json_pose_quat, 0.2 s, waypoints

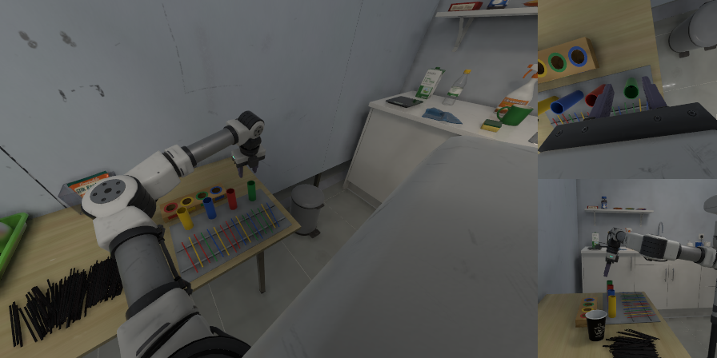R 715 -363 142, 26 -5 -96, -17 -98 1, 50. Base. Camera 234 -56 576, 58 -50 -64, -66 -75 0
{"arm": {"position": [0.715, -0.363, 0.142], "rotation": [0.015, 0.987, -0.086, 0.134], "gripper": 0.050}, "base": [0.000, 0.000, 0.000]}

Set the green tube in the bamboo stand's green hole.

{"arm": {"position": [0.712, -0.363, 0.142]}}
